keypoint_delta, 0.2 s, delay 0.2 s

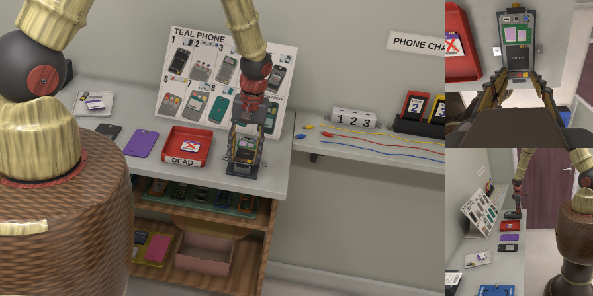R 133 773 1194, 1 100 1, 99 -1 -17, 57. Base. Camera 831, 5 53 84, 100 -9 0

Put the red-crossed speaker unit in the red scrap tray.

R501492501507500498492501500 B500500500
